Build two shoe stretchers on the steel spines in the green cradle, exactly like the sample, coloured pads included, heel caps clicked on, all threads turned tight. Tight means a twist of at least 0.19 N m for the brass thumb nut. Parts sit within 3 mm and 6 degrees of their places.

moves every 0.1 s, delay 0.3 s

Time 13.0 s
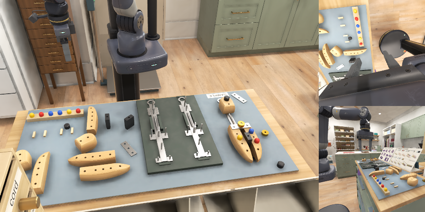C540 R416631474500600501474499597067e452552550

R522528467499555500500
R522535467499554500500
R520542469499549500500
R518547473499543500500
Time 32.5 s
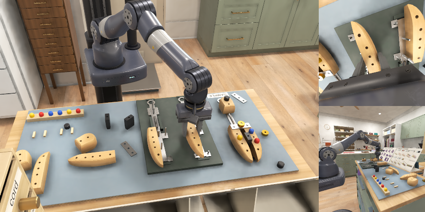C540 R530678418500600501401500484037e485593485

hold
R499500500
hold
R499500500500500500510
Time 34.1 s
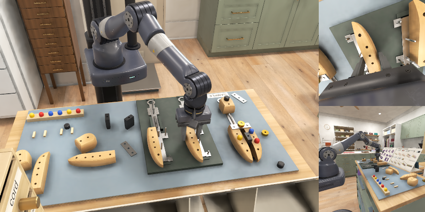C540 R530680418500600501401500484041e485594484

R462477490501527500504
R449486486502536499500
R442494484502541499505
R438499483502543499500
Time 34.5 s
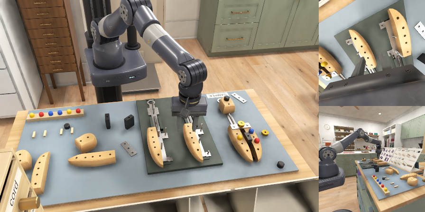C540 R521667415500600501400499509042e478587485

R438499483502544499500
R439500482502544499500
R438499481501545499504
R439499482501544499500
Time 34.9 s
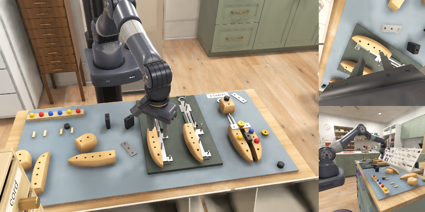C540 R498666409502600504420500560047e468583483

R439499482500544498500
R440499482500544498500
R438499482500545498504
R439500481499544499500
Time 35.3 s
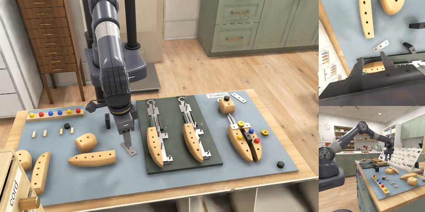C540 R469666400507600502483499599051e451582479

R439500481499544499500
R439499481499545498500
R439499481499544498500
R441501482498542499500
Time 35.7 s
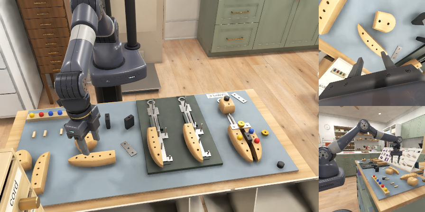C540 R445666392509600497541499591055e441583477

R443505483498541500500
R454514487499534500500
R464522490499526500500
R478523494499516501500
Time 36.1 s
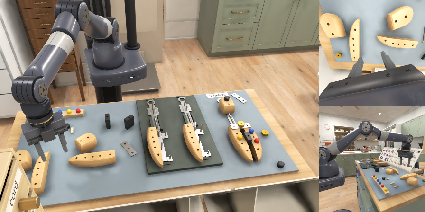C540 R419667384507599490588499548055e429589473

R491518498499507501500
R498511500
hold
hold
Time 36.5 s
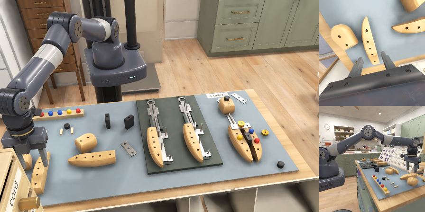C540 R405675380503599487599499516055e422598470

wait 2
R500508501
R500517501
R500521501
R500519501
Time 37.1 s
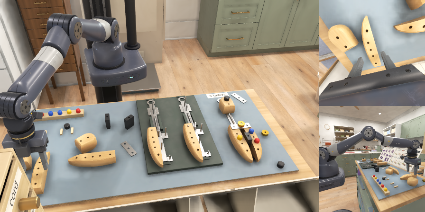C540 R405678380502599487599500515055e422600469

R500511501
R500503502
hold
R500499501500500500476
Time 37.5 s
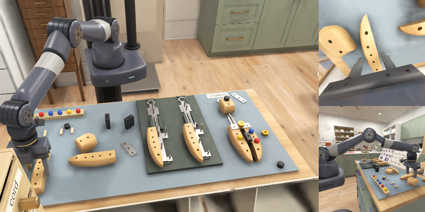C540 R405686380502599487599500515055e422603468

hold
hold
hold
hold
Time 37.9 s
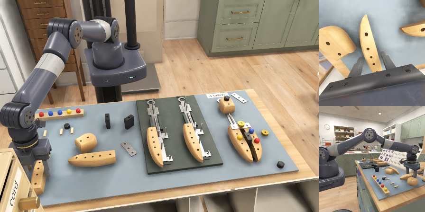C540 R405687380502599487599500515045e421603468

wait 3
R500488501
R501476501
R503466502499498500500
R507460503500494500500
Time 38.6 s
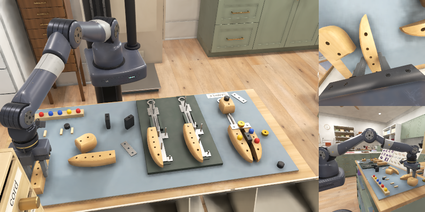C540 R405687380502599487599500515037e421603468

R520459507500483500500
R533463512500472500500
R546469517500462500500
R556476520500454500500
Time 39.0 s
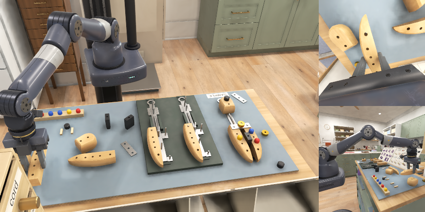C540 R407674381503599487598500520037e422597470

R559486521501451500500
R561492522501448500500
R562496522500447499500
R561498523500448499500
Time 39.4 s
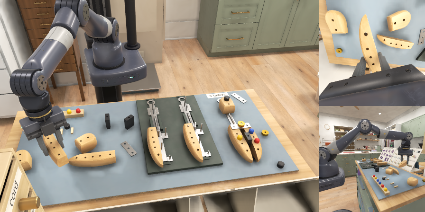C540 R429660388510599491567500574037e433584477

R560499523500447500500
R559499522500447500500
R560499522500447500500
R559499522500448500500
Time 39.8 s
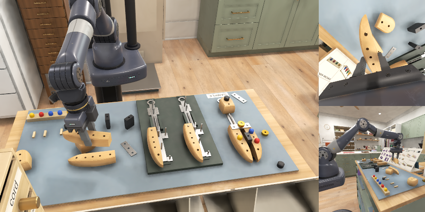C540 R452658396514599500504500600037e442581479

R559499522500447500500
R558500521500447500500
R555503520500451500500
R550508518500455499500
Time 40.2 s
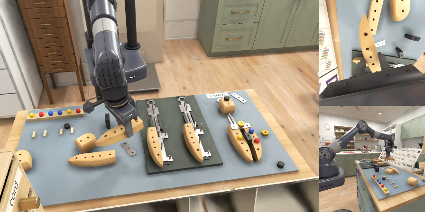C540 R479658405510599510431500573037e455581480

R537516514500466499500
R524522509500477500500
R512522505500488500500
R504518502500496500500
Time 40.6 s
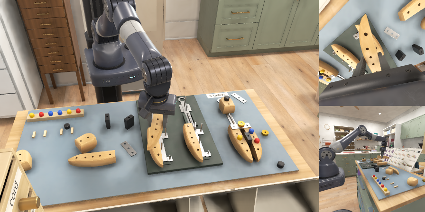C540 R505661414500599514400500500037e472587482

R499510501
hold
hold
hold
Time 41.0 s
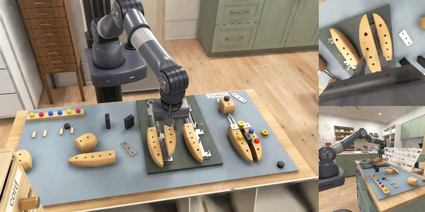C540 R510670415497599514401500484037e475590481

hold
hold
R498498500
hold
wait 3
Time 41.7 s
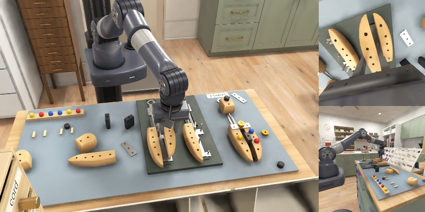C540 R510671415498599514401500484037e475590481

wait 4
R500501501
R500503500
R500505500
R499506501
R499508501
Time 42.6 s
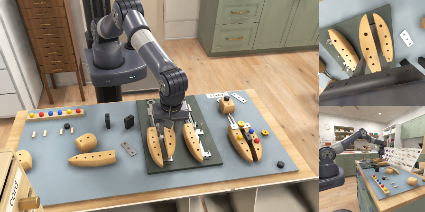C540 R510671415498599514401500484037e475590481

R499510501
R499513501
R499514501
R499515500
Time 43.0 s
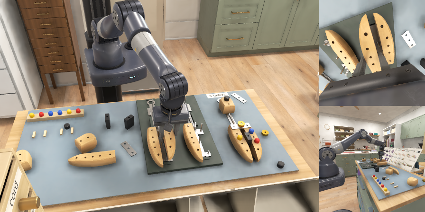C540 R510675415498599514401500484037e475592480

R499513500
R499507501
hold
hold
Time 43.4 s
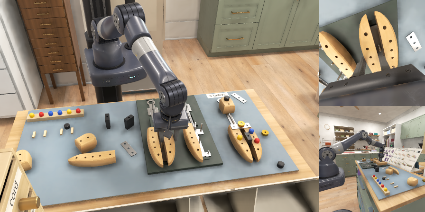C540 R510682415497599514401500484037e476594479

R499501501500500500510
R499501501500500500504
hold
hold
hold
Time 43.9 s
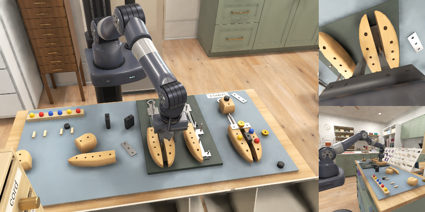C540 R510682415498599514401500484039e476595478

hold
hold
hold
hold
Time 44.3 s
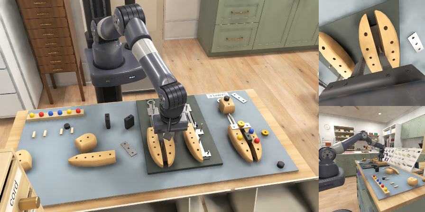C540 R510683415498599514401500484041e476595478

hold
R499488501
R499477500
R496470499499503500500
R490470498499507500503
R476472494499517500500
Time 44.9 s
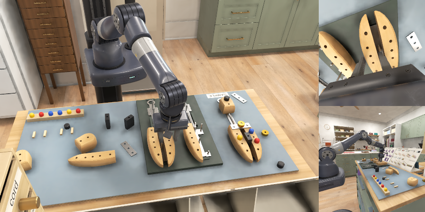C540 R510680415498599514401500484041e476594479

R463478489498527500506
R451487485497536500500
R442495483496543500504
R438499481496545501500
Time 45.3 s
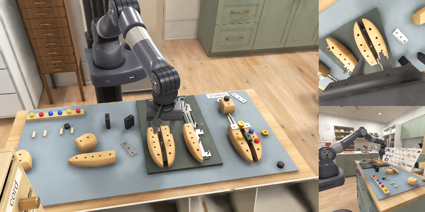C540 R503668413500599513400499503048e472588481

R438499481497545502503
R437502481498546503500
R440506483498545504500
R447515485498539504500
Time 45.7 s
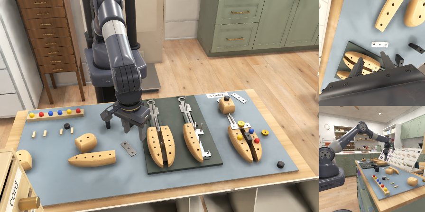C540 R478666405505600506422500562056e458581481

R460521489498529503500
R475523494499519502500
R489519498500509501500
R496510500
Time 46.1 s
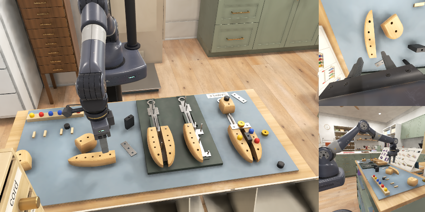C540 R454670398502600501472499596056e447582478

R499502500
R500499501
hold
hold
